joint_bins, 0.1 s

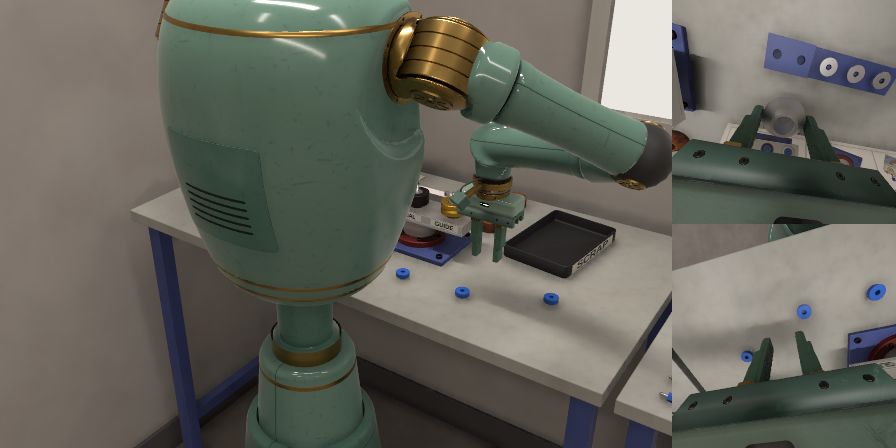R joints 53 50 -90 122 81 -94 104, 297 -195 111, 0 0 -100, 0 100 0, 32. L joints 62 51 -88 90 93 -82 66, 438 310 102, 0 1 -100, 0 100 1, 56. Torso joints 500. Base. Camera -816 -722 798, 70 55 -46, 61 -79 -3

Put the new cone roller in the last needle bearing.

128 128 128 128 128 128 128 73 133 124 127 137 131 120 143 105 128 128 128 128
